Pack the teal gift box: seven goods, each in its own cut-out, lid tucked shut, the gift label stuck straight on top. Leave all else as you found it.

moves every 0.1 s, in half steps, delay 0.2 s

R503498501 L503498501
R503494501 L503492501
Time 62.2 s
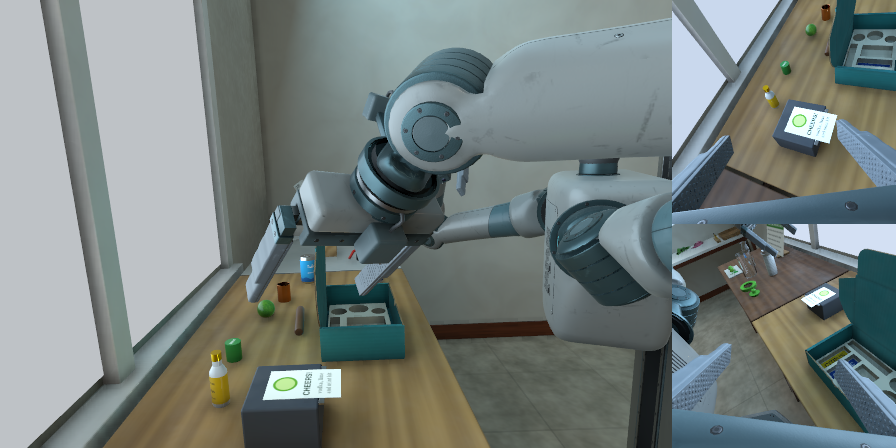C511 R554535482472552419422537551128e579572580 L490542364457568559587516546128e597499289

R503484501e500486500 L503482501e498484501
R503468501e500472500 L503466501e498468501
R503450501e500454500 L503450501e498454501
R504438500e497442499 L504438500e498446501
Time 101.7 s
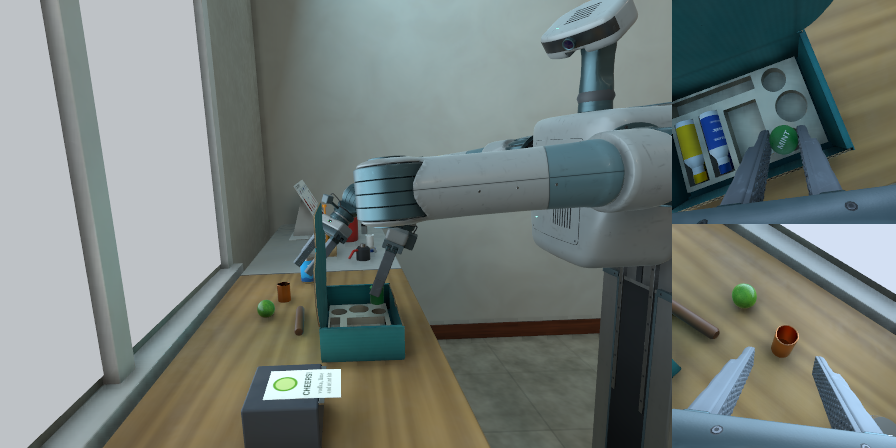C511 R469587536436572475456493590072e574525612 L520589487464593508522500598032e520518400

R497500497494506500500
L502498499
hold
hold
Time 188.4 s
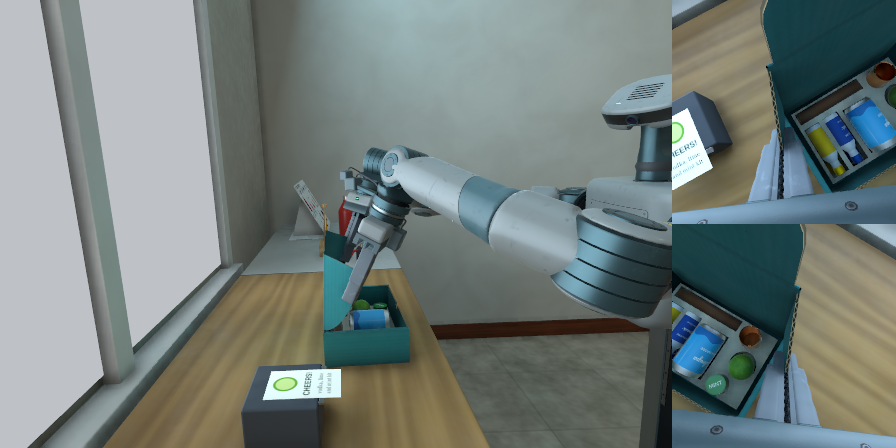C511 R501573503460590486463498593002e572545578 L502573434459590512534502594002e574534356

R511502477495548508500 L511502524505452509500
R511504479493544511500 L511504524506456511500
R513506484495532515500 L513506518506468515500
R516510492498516522500 L517510511504482522500
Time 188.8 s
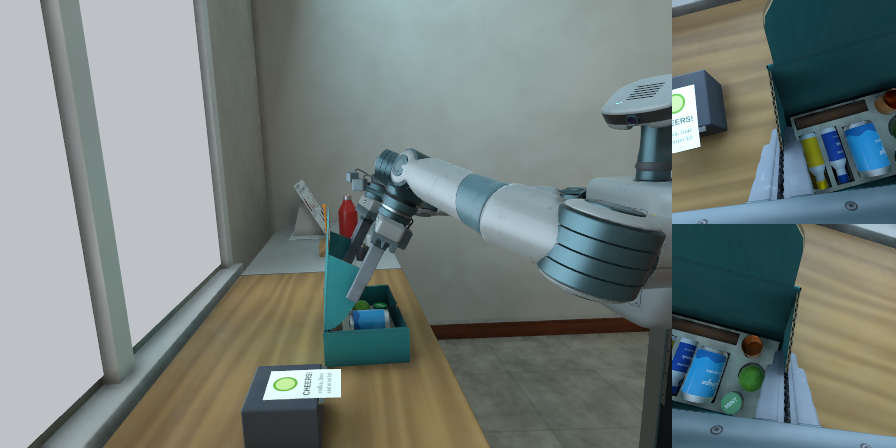C511 R503574500453588496490499600002e570545573 L504574437453588503508501600002e572532361

R520516497499506530500 L519516506500494530500
R523520500500500539500 L522522502500500539500
R525526499499500543500 L524526502499500543500
R523530500500500547500 L524530502500500547500
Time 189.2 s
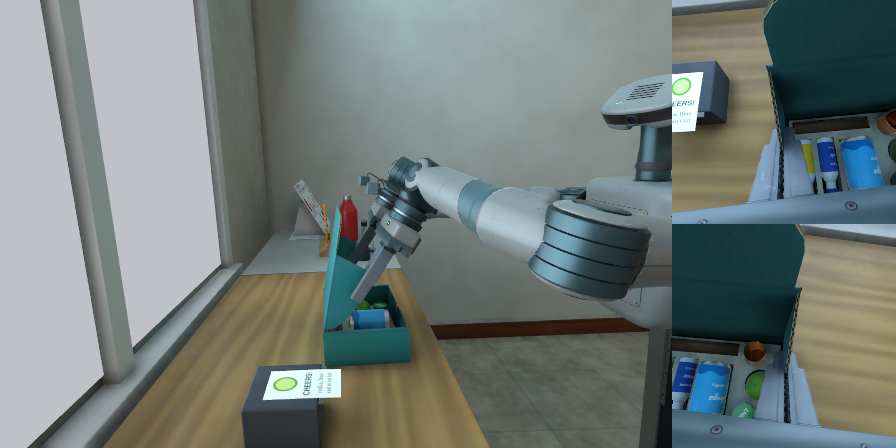C511 R505575498443582501504501600002e570547573 L506575439443582497493499600002e571533362

R523532498500500547500 L522534502500500547500
R521532499500500547500 L520534501500502547500
R518532497500500545500 L518534502500502545500e499556492
R515530499500500540500 L515532501500502540500
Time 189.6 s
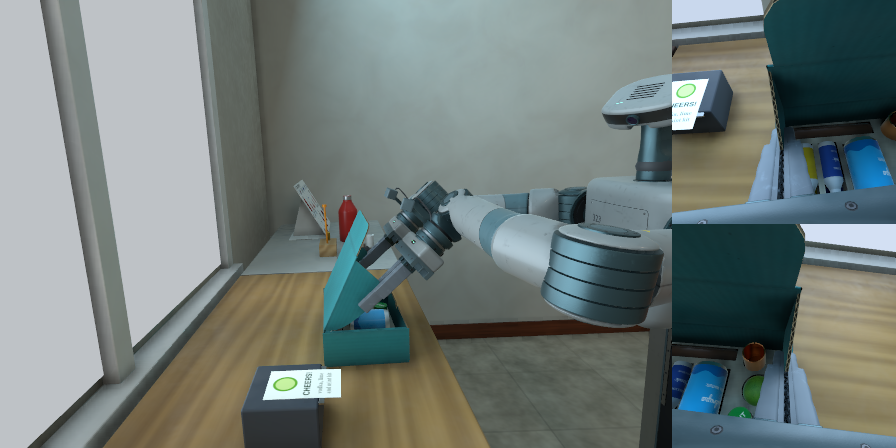C511 R508580498423564501504503600002e572555579 L509580439424564496493498600002e572540358

R510520498500498530500 L513522501500500528500
hold
hold
L505502502500502500500
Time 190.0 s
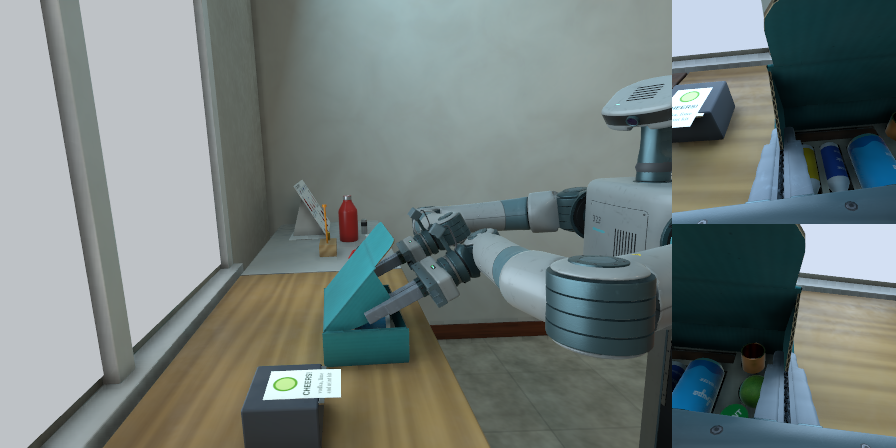C511 R510585498410544501503504600002e575565581 L511585439410544496494497600002e572548358

R504498499 L503500501500502500500
L503500501
hold
hold
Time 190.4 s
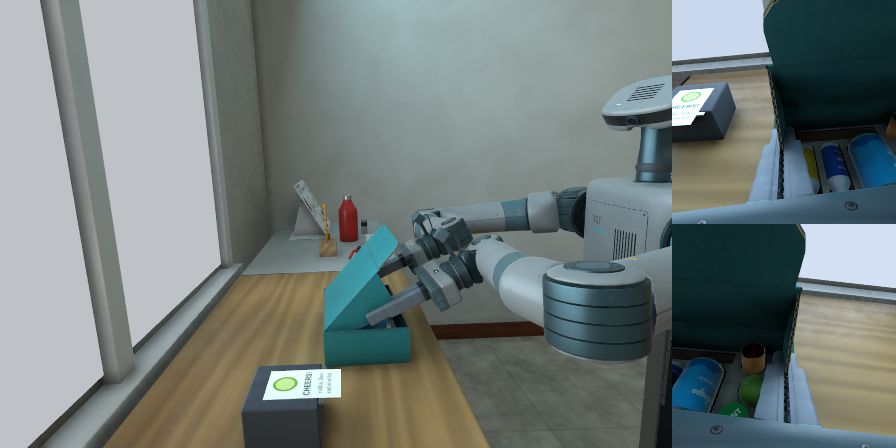C511 R510586498409542501502504600002e575566581 L511586439409542496494497600002e572549358

R502498499500500500516
hold
hold
hold
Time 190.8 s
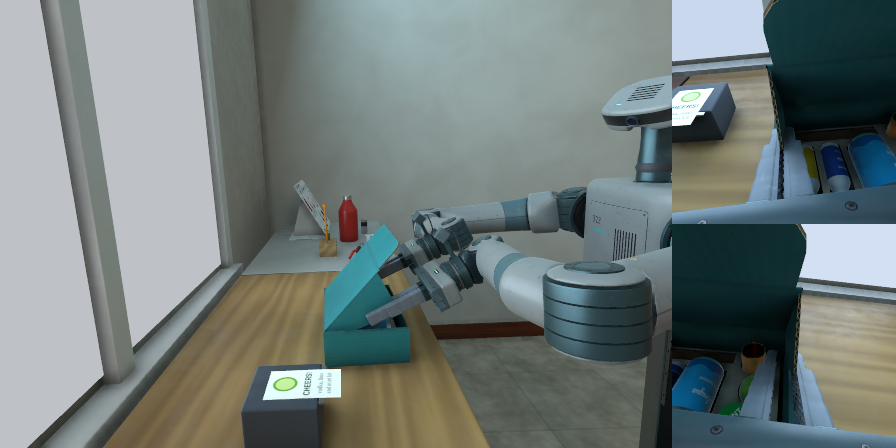C511 R510586498409542501502504600018e575566581 L511586439409542496494497600002e572549358

R513496501501500497500
R533496503502498493500
R558492502501494487500
R581492504500488478500e512474526
R591492504501482470500
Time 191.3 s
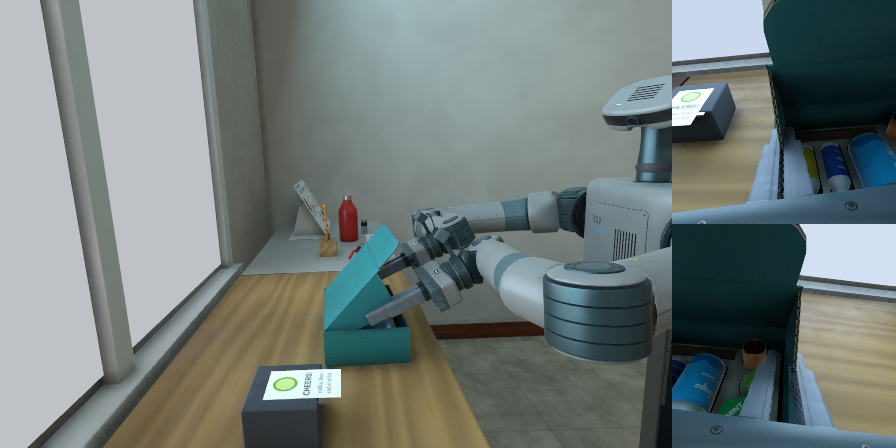C511 R513586498410544500502503600018e575566581 L511586439409542496494497600002e572549358

R594492505504476464500
R584482507510472464500
R571460512519470465500
R552432515528466466500
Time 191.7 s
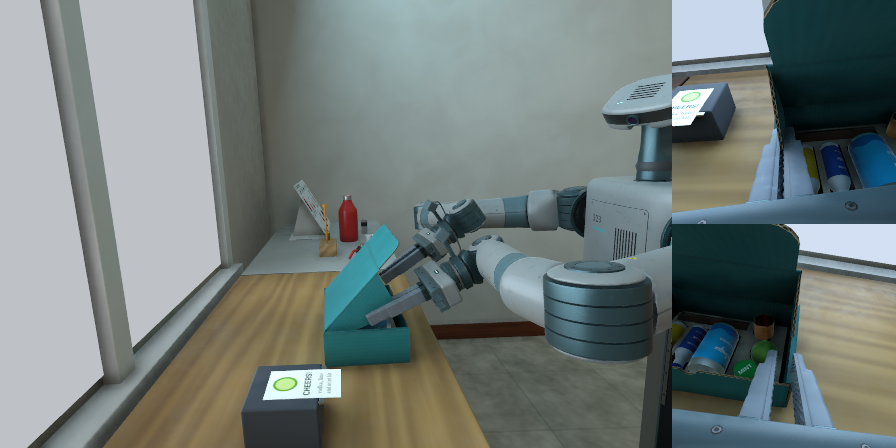C511 R527585499418557492492502600018e577561586 L511586439409542496494497600002e572549358

R537404514536462465500
R523386511540458464540
R511374507542454463540
R499370498540450464540e497378465
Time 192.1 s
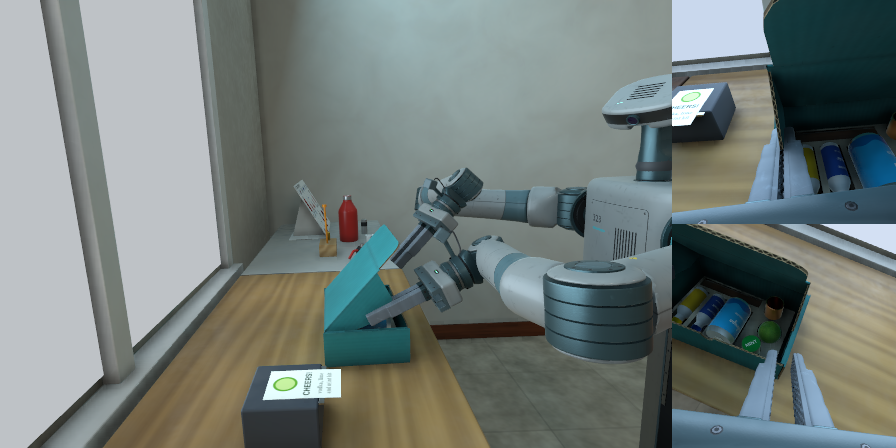C511 R535571501435575489470488595022e579543590 L511586439409542496494497600002e572549358

R484370491535448463526e500370453
R467376480533446464500e500366438
R451384471530444465500e497370418
R437398462529442468500e491384397
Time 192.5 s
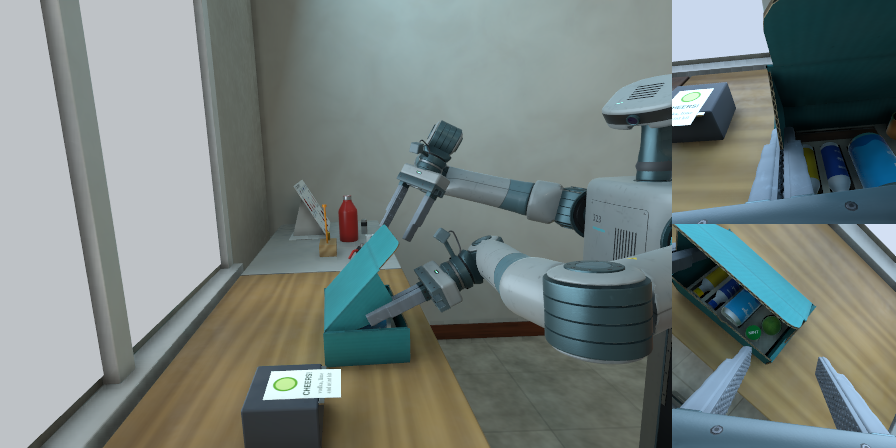C511 R534554501452588491445478581079e579528586 L511586439409542496494497600002e572549358

R425418453525442469500e483400374
R418446445524440472500e475426360
R419478437520438473500e466456346
R428512433519436476500e466480346
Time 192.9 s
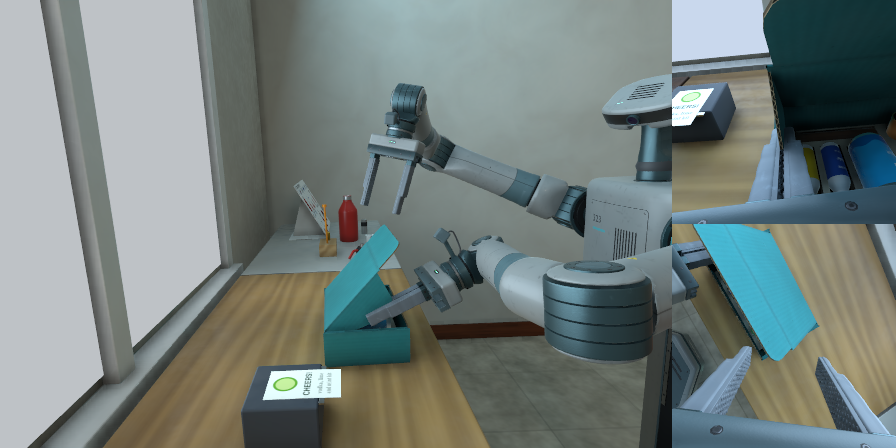C511 R523538494474596494419481555079e578508571 L511586439409542496494497600002e572549358

R441540434517438477500e467504354
R461556442513442478500
R479560456510450481500
R500554472507460485500e483522442
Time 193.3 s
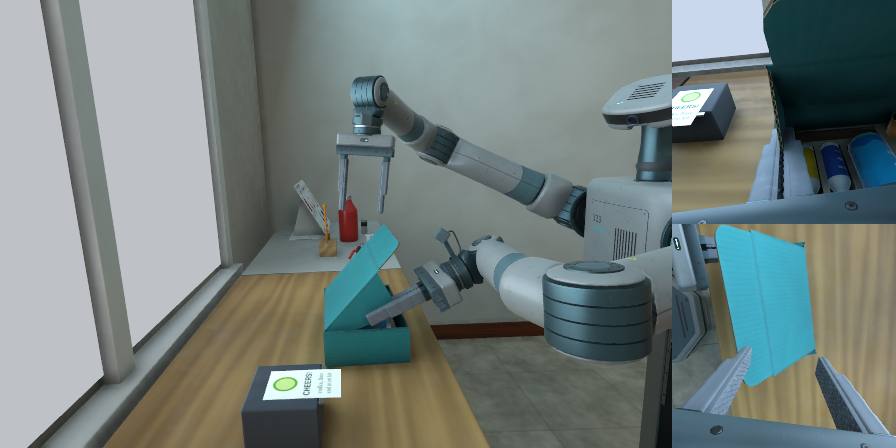C511 R512539483490599497403491522079e574502547 L512586439409542496494497600002e571549358

R518546487504474488500e492512479
R530542495502484489500
R536544499500492487500
R537548501500498483500
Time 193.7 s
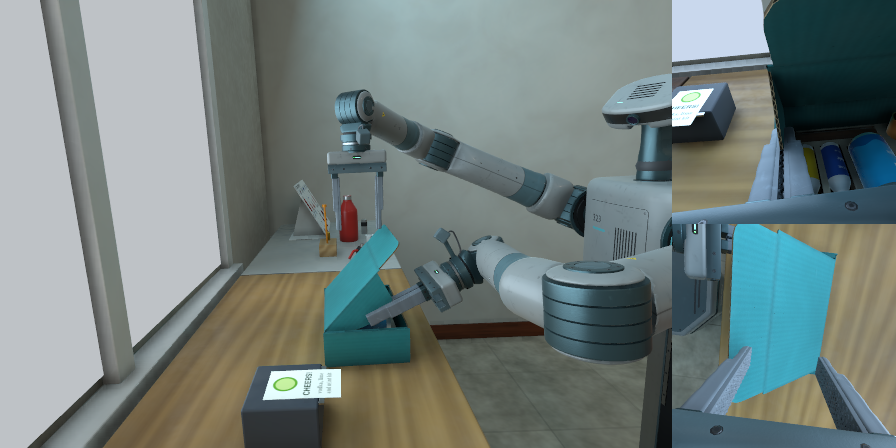C511 R512548479500600500400500501079e570505535 L512586439409542496494497600002e571549358

R533552503500500478500e490524497
R529556502500500477500e489524487
R522560502500500477500
R513560501500500477500
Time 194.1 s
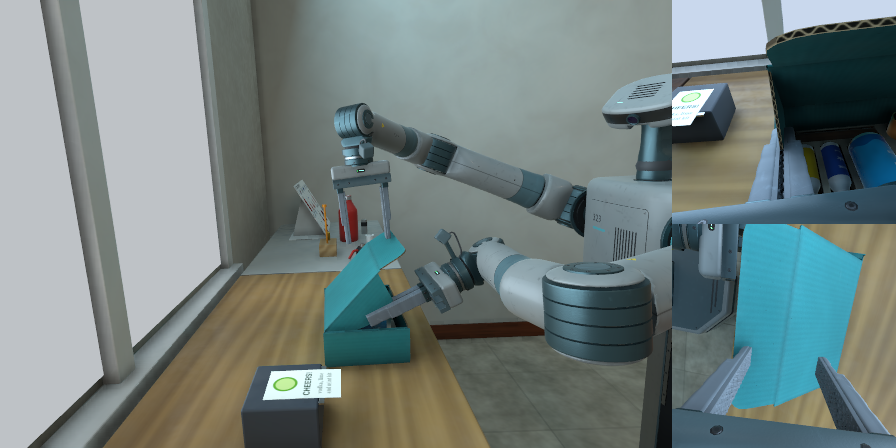C511 R517555478510599500401510498079e569508537 L512586439409541496494497600002e572549358

R507556502500500478500
R503546501
R499534503501500502500
R499524503500500517495
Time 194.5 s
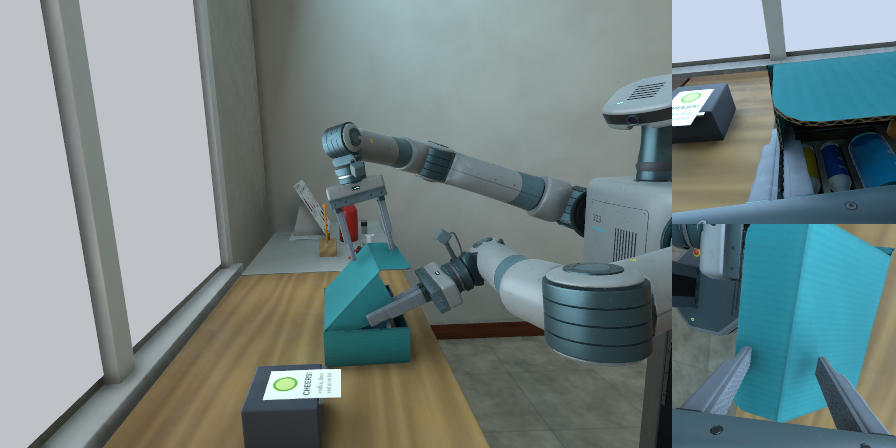C511 R519564478524597500403524498080e567513533 L512586439409541496494497600002e572550358

R498518501500500528500
R496516501499500532493
R494516502498500535500
R494514502498500535492
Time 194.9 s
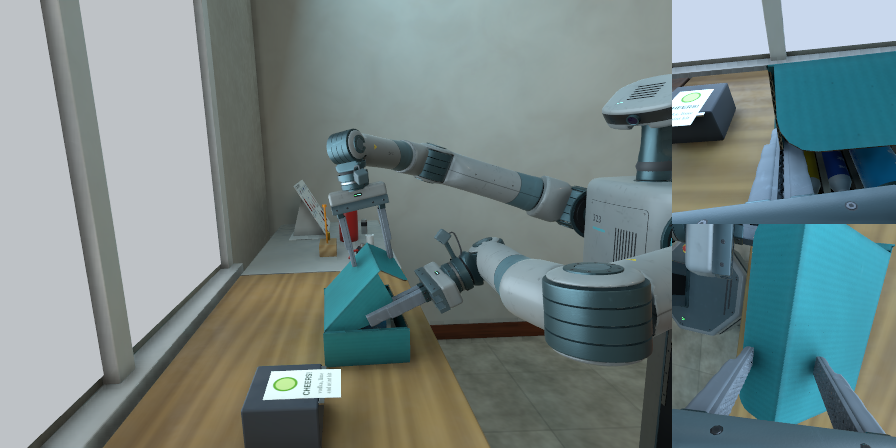C511 R518567478516599500401516498070e567514536 L512586439409541496494497600002e572549358

R492512501500500534500
R494512500500500530493
R494510500498500524500
R498508501497500516497
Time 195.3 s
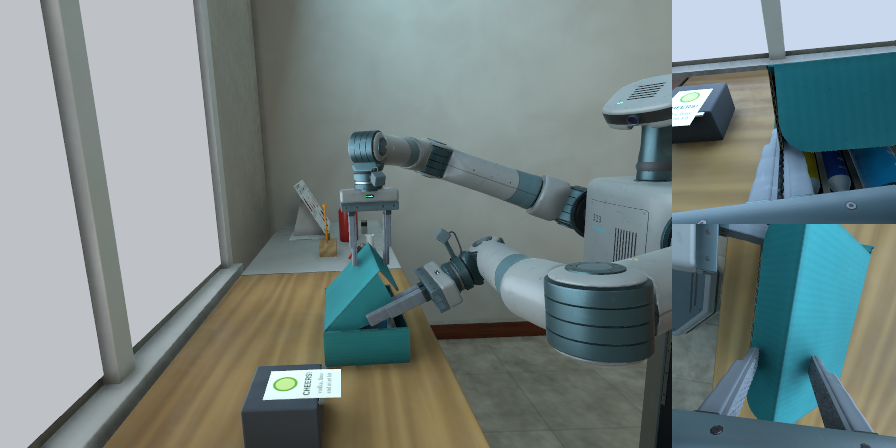C511 R517569479497600500400497498056e569511546 L512586439409541497495497600002e572549358

R498506501499500509500
hold
R500504500501500502497
hold
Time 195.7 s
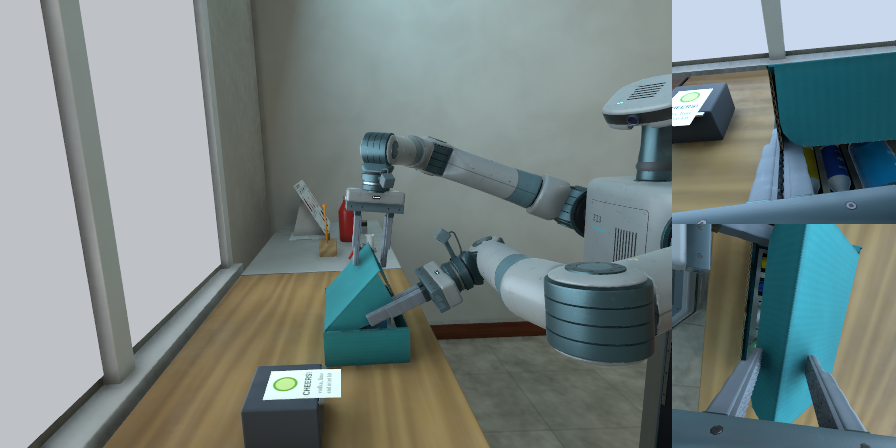C511 R516569478488599500401488498053e571510550 L512586439409541497495496600002e572549358

hold
R501506502499500498500 L503498501499500498516
R501506502499500496500
hold
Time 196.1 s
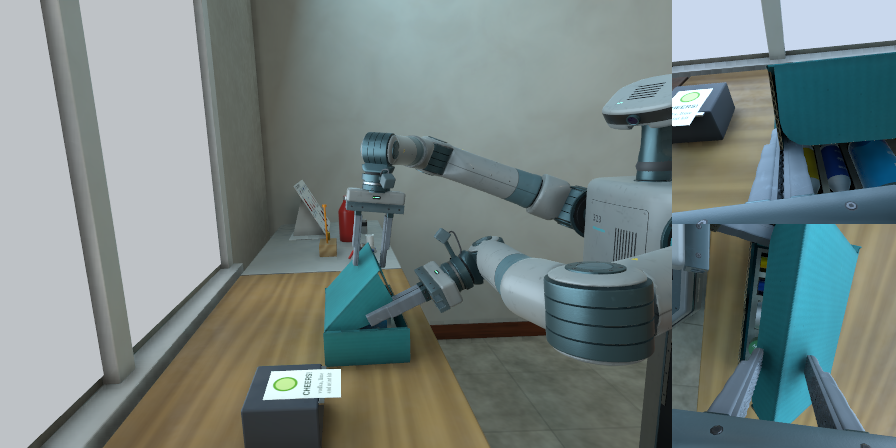C511 R516569478487599500401487498052e571509550 L512586439409542497495497600003e572549358

hold
hold
R501498502500500500500
hold
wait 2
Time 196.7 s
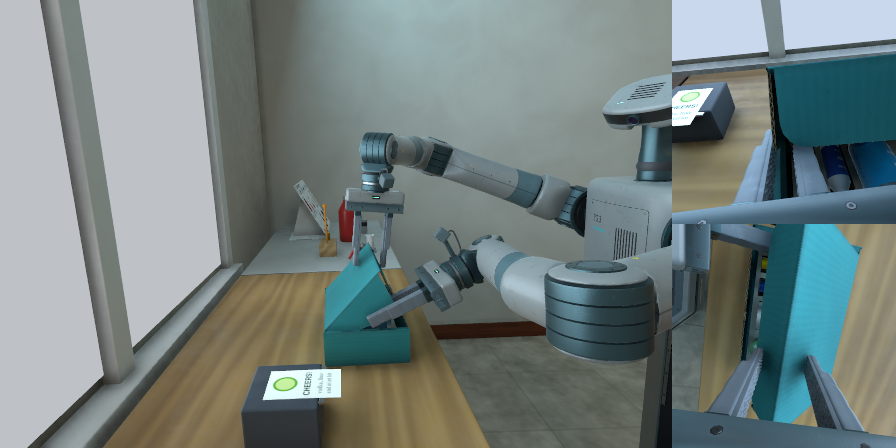C511 R516569478489599499401489498051e570510550 L512586439409542497495497600018e572549358

hold
R501504504 L501496502
R502508506502500499500 L503496503
L522496502501502497500
R500508506501500497500 L546496502501504491500
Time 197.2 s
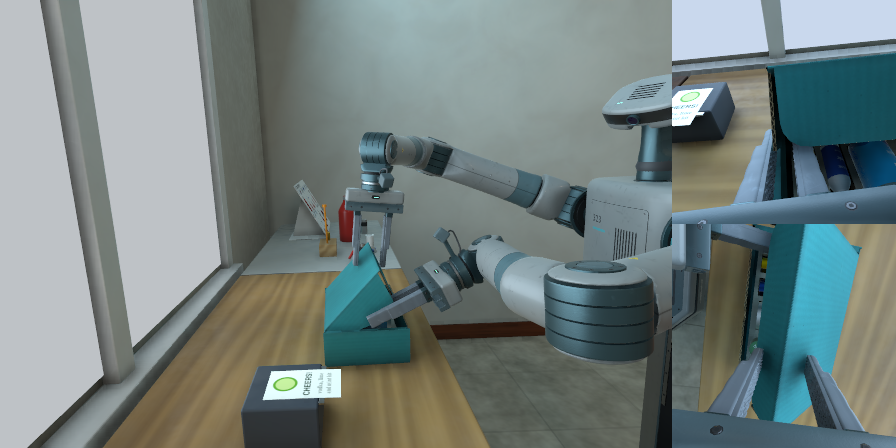C511 R516569478489599499401489498051e570510550 L512586439410542497495497600018e572549358

L573494500499510481500
L589492499498516473500e520468469
R500506504 L594492499496522467500e528456460
L587492497494526466500
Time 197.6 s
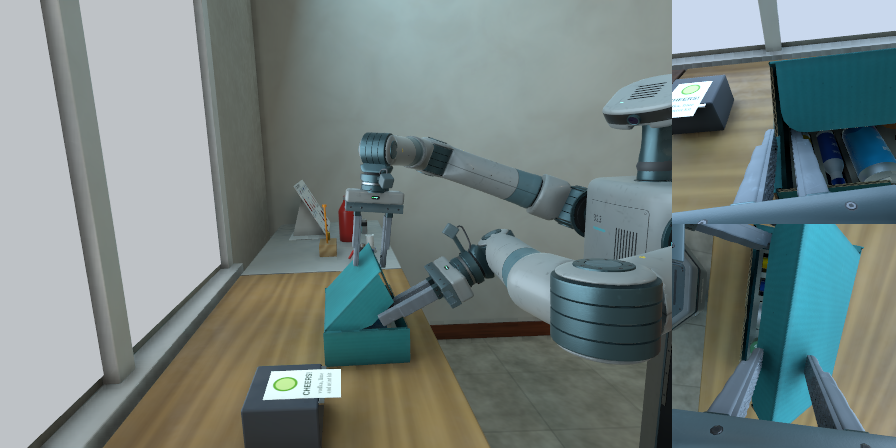C511 R516570479489599499401489498051e570510550 L519585440412548500498497600018e572548356

R501506504 L558484489485532471500
R502508506501500502500 L525474476474538482500
R504510505501500504500 L496468461465546492500
R506514504501500508500 L482468451459552498500
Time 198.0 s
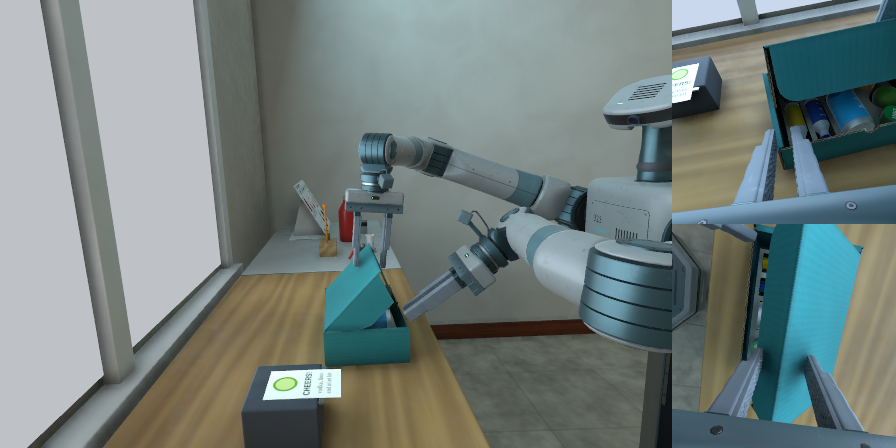C511 R516570479489599499401489498051e570510550 L531583438422562509513501599018e577541349

R508516505502500510500 L474474443455554504500
R510520505500500513500 L471480440454556509500e573480428
R510522505501500515500 L471490438454556515500
R510524505500500517500 L468498433456556519532
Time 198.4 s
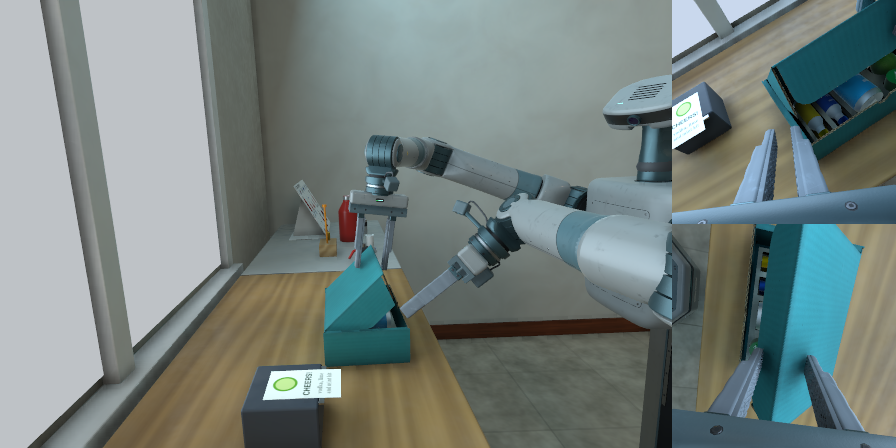C511 R517571479485599499401485498051e571510552 L529579430426566516540523589018e588535338

R512526504501500519500 L466508427455554521500
R512526504500500522500 L462514422454554526500
R512526504500500522500 L456518418456552529500
R510524505501500519500 L451522414456550531500e581530442
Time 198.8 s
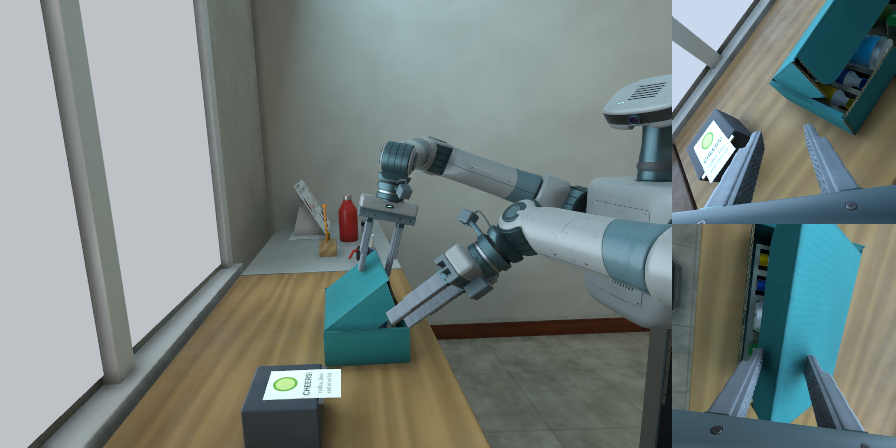C511 R519574479475597500403475498051e572510556 L523579419426564522560547565050e600535326

R510522505500500517500 L442524408456548536500e575528450
R508522504500500517500 L437522406456546536500e566522460
R508520504499500515500 L439520412460542534500
R508516504500500513500 L443514423464536529500
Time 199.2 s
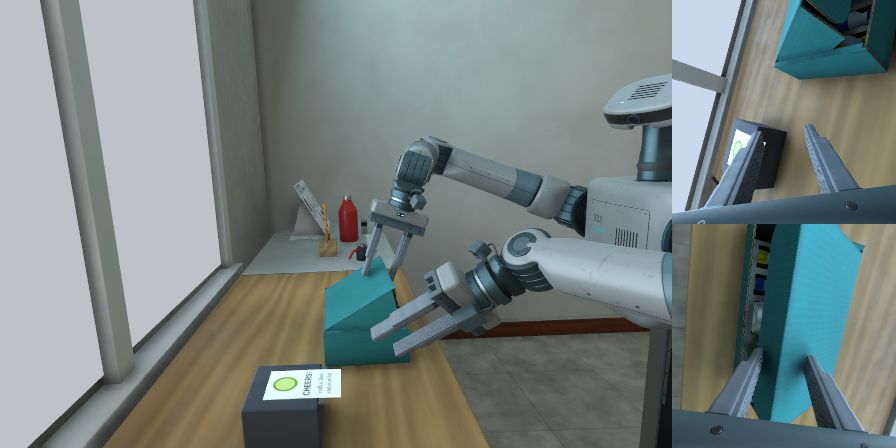C511 R520578479464593499407464498051e573510559 L515583405423557529563570532050e613540316

R505512502 L455508438471528524500
R503508503500500504500 L466504455478520517500
L481502473487512511500
hold
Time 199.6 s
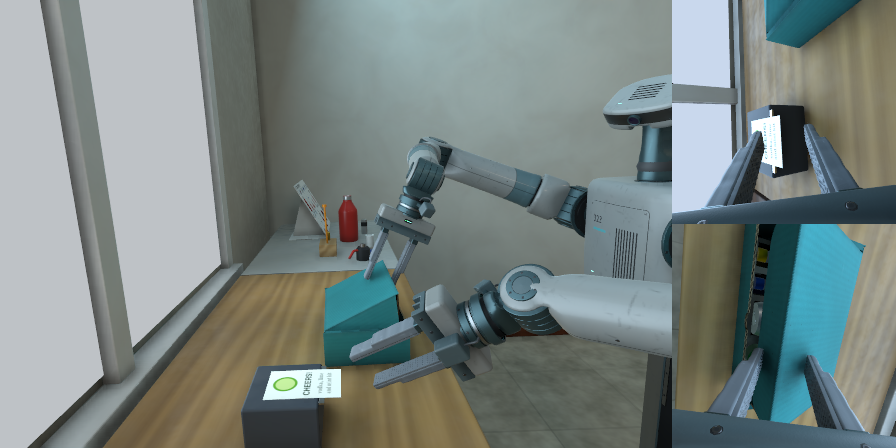C511 R521580479458591499409458498051e573510561 L506586393421551534555583505050e621543312

R501502504500500500500
L501498502498500501500
L501498502
hold
R501504504501500502500 L493498503
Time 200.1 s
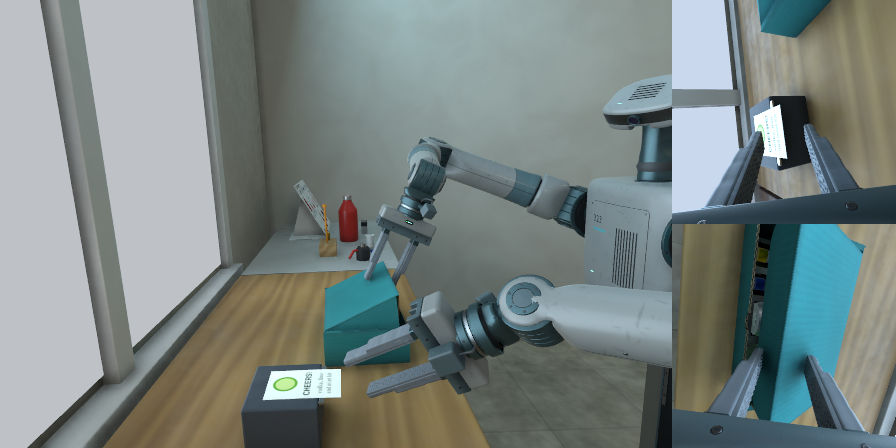C511 R521581479457590499410457499052e573510561 L504586390420549535553585500050e622543312

R503510503501500508500 L478500500
R505516502500500513500e500500500 L466500500
R505518502499500515500 L459502498499498498500
R505516502500500513500 L458500501
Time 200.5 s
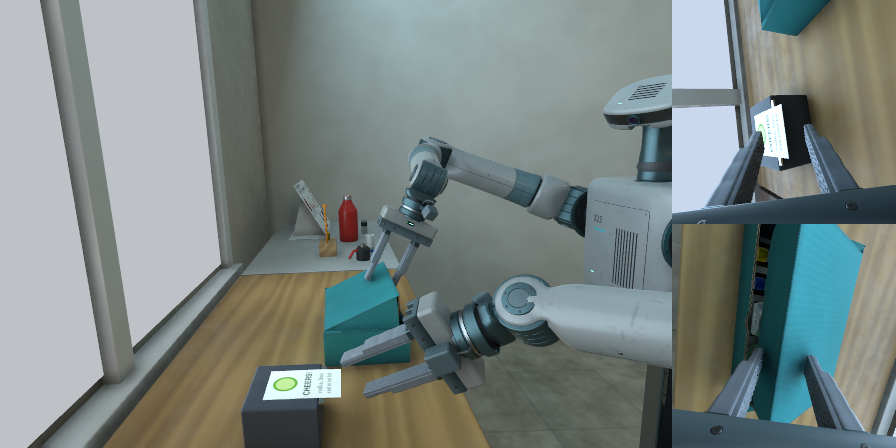C511 R521582479455589499411455499051e573510561 L502586390420549535553585499050e621543312

L460500502e465488520
R506506504 L468498501500500500500
R512506504499500498500
R520506503500500489510 L494496500500500500492
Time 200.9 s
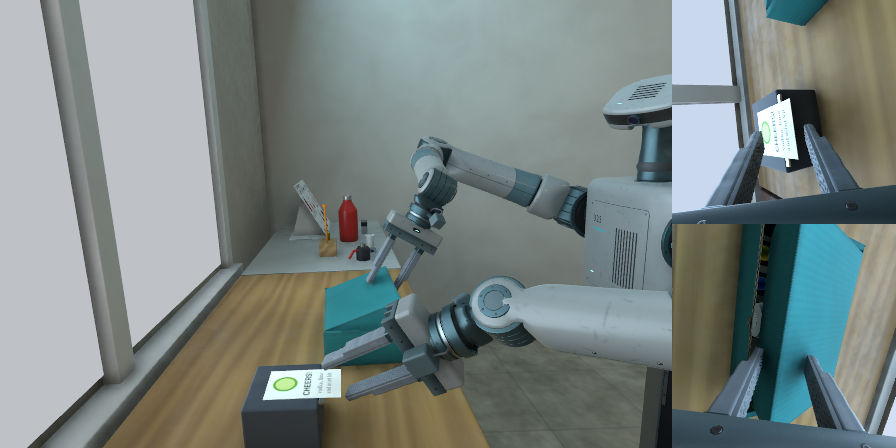C511 R522584479449586499414449499051e574510561 L495587390421550534554584500050e616542315

R525504504500500477500
R522502502500500470510 L501496502500500500492
R522506500500500470500
R517510500499500479506 L501498502500500500492
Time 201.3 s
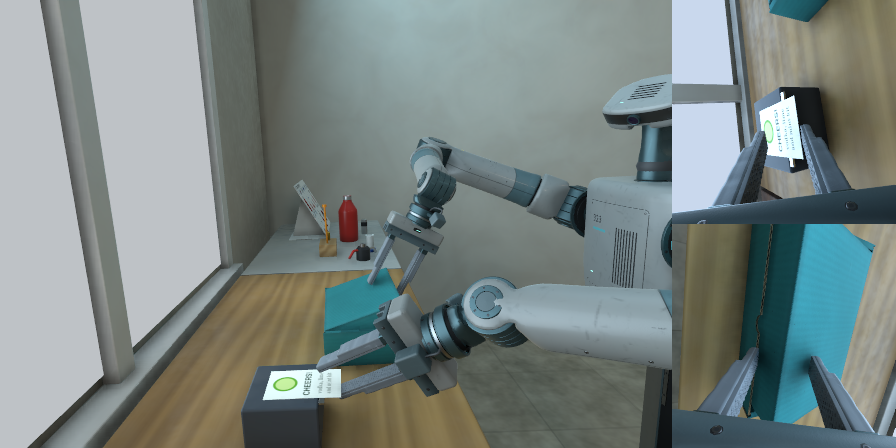C511 R524585479455589500411455499072e574510561 L493587389421550535553585500033e614541316

R517522500500498489500
R513530501500498500500 L503498503500500500492
R511536502500500506500
R510538503499500509500 L503496503499500503492
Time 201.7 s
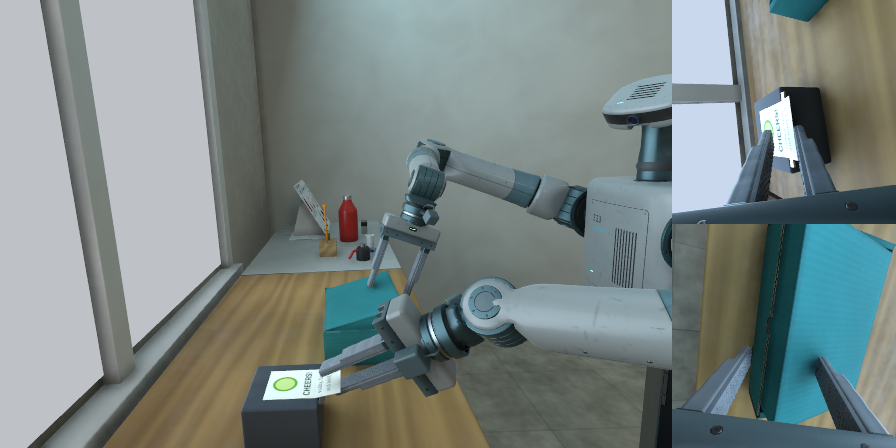C511 R527587479464593499407464498079e573512561 L493587390421550535554584500018e614541316

R507538502499500509500 L503496501
R505534502 L503498501500500500496
R503528501500500506500 L503496501500500500500
R503520501e496506495 L501496502500500500497
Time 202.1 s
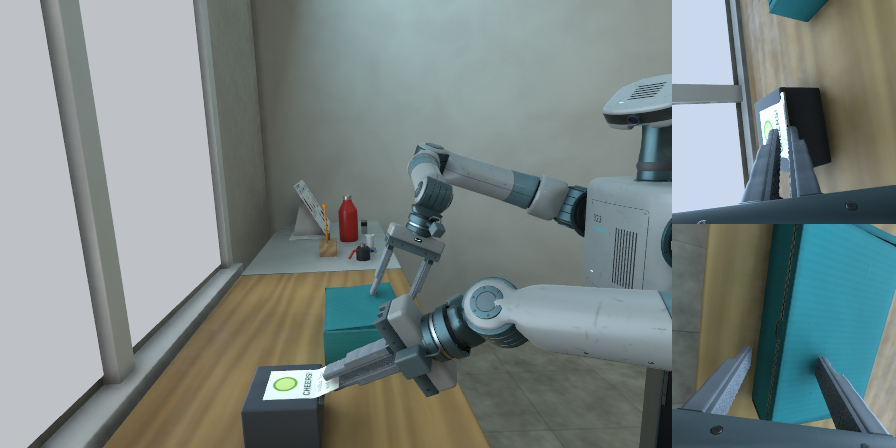C511 R527593479460591499409460498079e572514562 L493587390420550535553585499001e614541316

hold
hold
hold
hold
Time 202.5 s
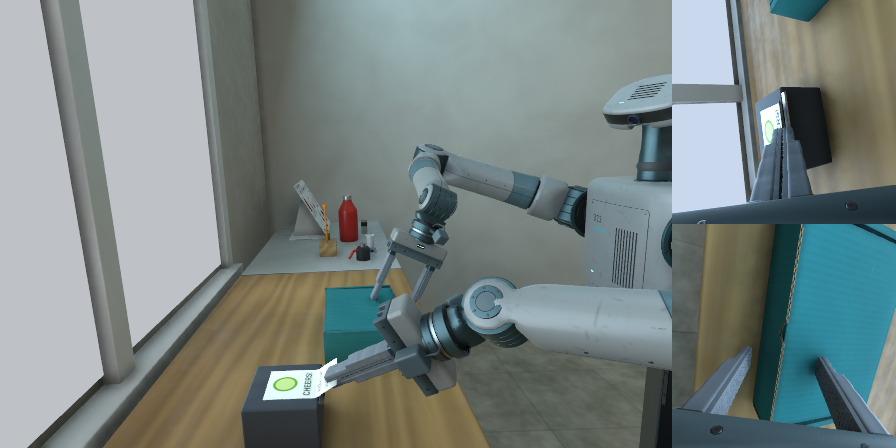C511 R527595479457590499410457498079e571515561 L493586390420550535553585500000e614541316

hold
R503506501
hold
L501500504
hold
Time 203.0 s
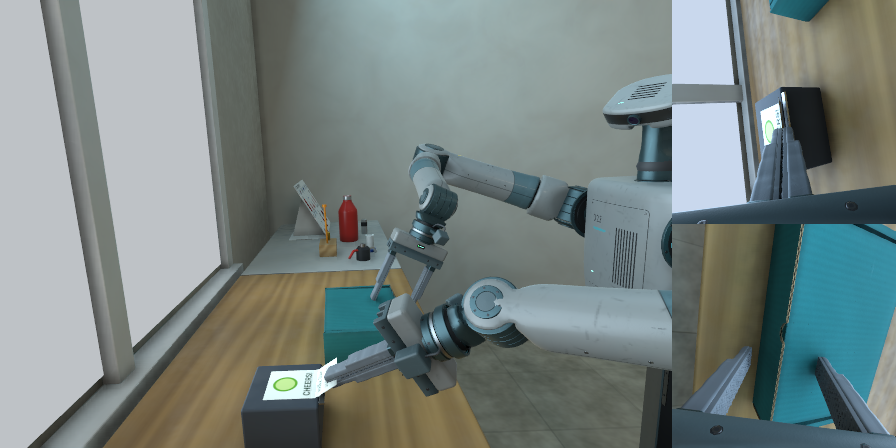C511 R527595479456590499410456498079e571515561 L493586390420550535553585500000e614541316

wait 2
R505488502 L501484502
R507466502 L499468503
R511438502 L500450504
R510416503496502500500 L501440508
R498424505487506499500 L506426517e495464508
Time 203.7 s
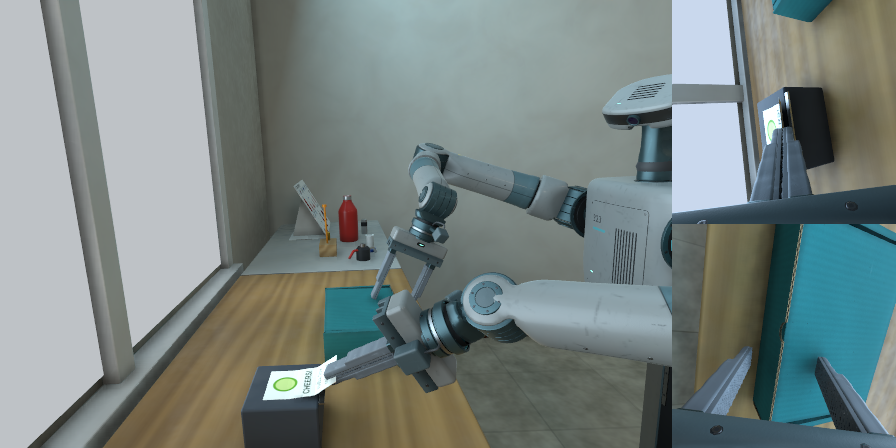C511 R528593479457590500410457498078e572514561 L493584390421550535553585500000e614540316

R484444508476510498500 L511418528
R467468510469516497500 L516420549
R460484513463518497500 L522432571
R457492512460520496500 L527454590
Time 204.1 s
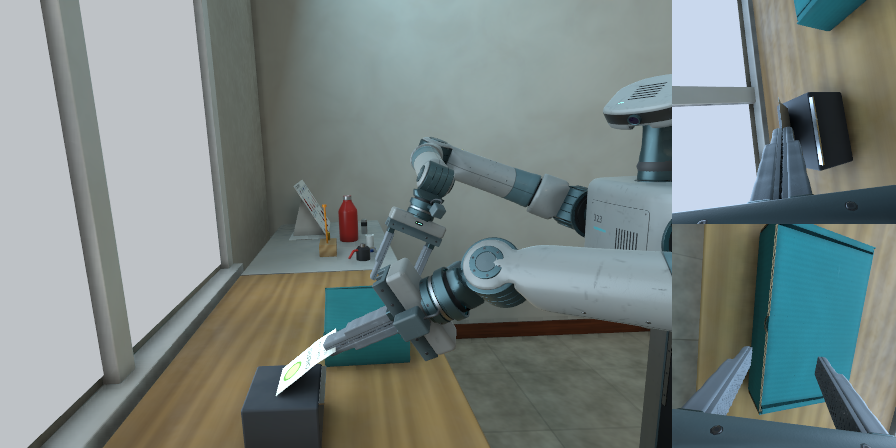C511 R527582480458591494409458505078e575510565 L494573392421550535553585500000e614535316

R456496512458518496492 L529476600e456480531
R455496511458520496500 L532490608e446484539
R454498513458520496492 L531498610500498500500e441486543
R454496513458520496500 L531500612e435490550
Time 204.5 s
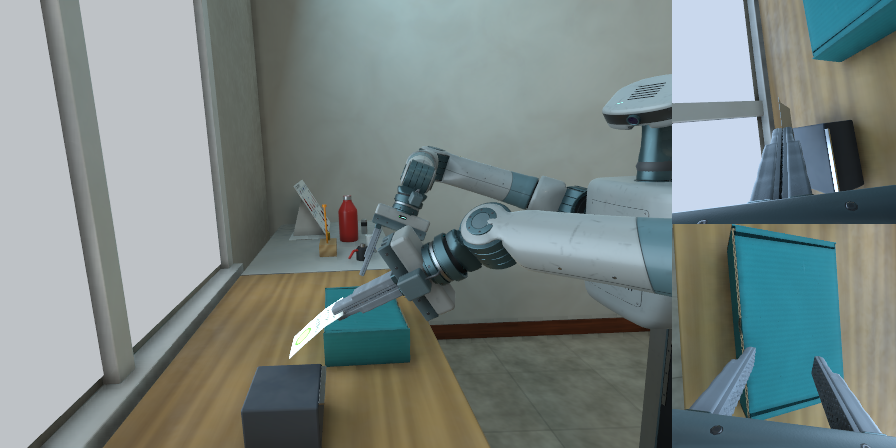C511 R520581481459589479410464523070e576516574 L497566406421550535553585500000e610531320

R454496513458518496492 L531502612e433492555
R456496512458518496500 L531500612e433490559
R454494513458520496492 L533502611e432490564
R455494511458520496500 L533500610501500502500e431488573
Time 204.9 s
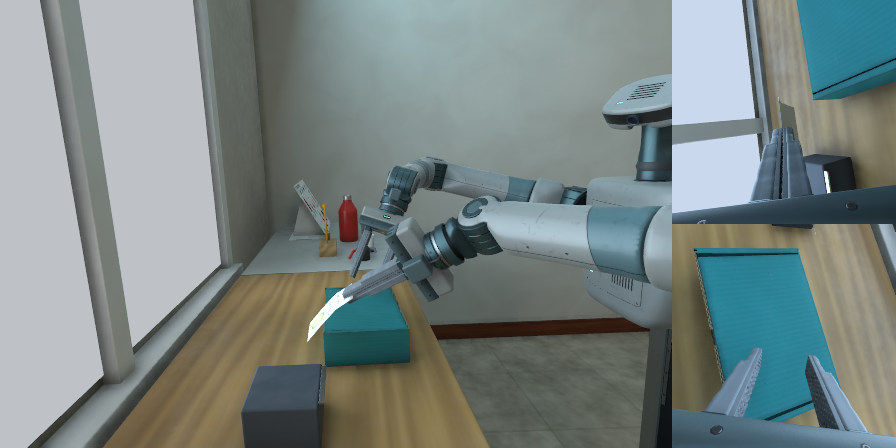C511 R512580483458583463412474540054e578525583 L502566424420550534553585500000e600529327

R454494513460520496492 L533502610e432490575
R456494512461518498500 L533500610e432490581
R456494512463518497492 L531502610e432490587
R464494511467516497500 L531502610500498500500e433488594
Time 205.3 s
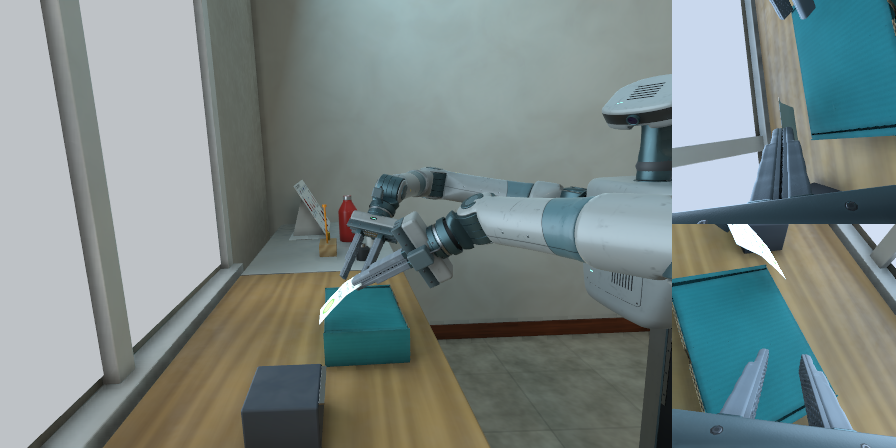C511 R503580485455573448418489556038e581535590 L507567444420550534553585500000e587526341

R473496508474512499492 L531502606e438488596
R484496504 L528500592e449490585
R493498503492504501492 L523500573e461494572
R498496501 L515500546
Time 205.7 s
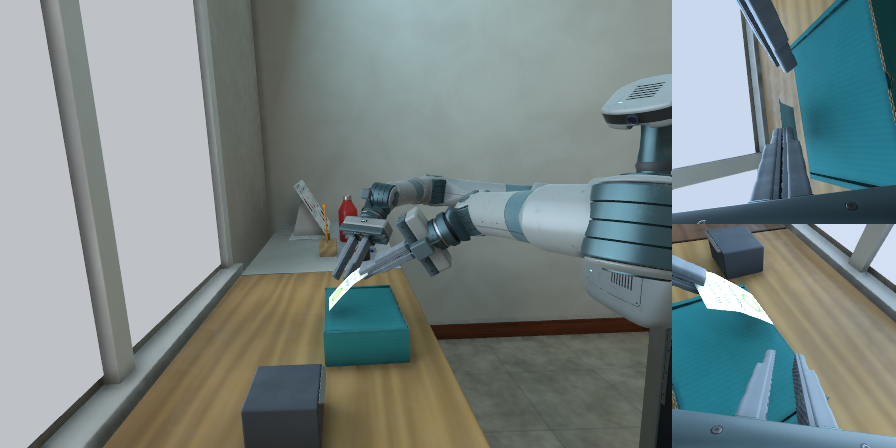C511 R498579486452565441422499562022e582540593 L511568459420550533553585501000e579524352

R502496499500500500494
L505498507
R504498499500500500497
hold
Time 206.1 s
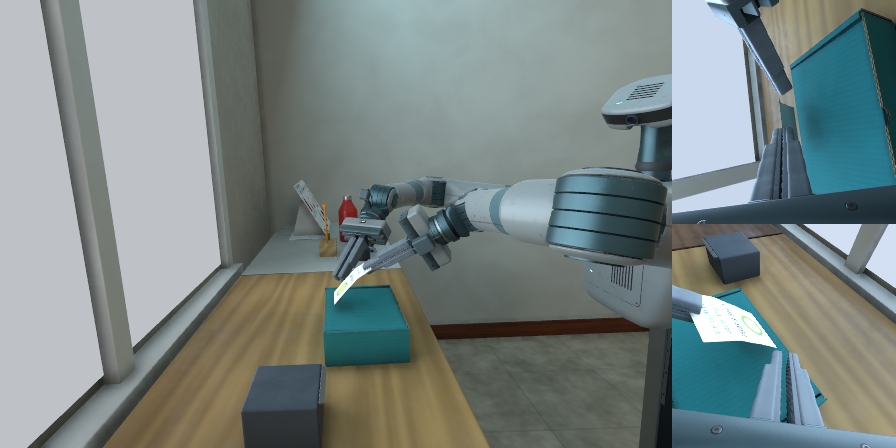C511 R498579486452564440422500563007e582541594 L513568467420550533553585501000e574523361

R502498499
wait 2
R500498496 L501498497
hold
L503498497
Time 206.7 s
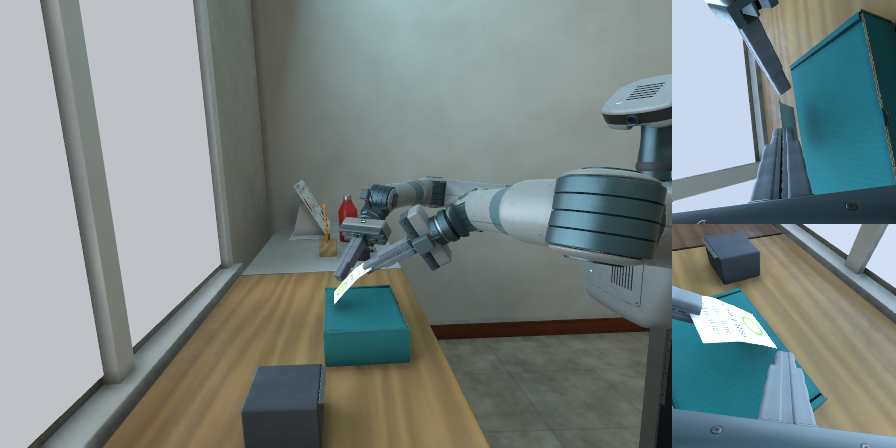C511 R498579486452564440422500563000e582541594 L513568467420550533553585501000e574523361

hold
R504498499
L502498499
hold
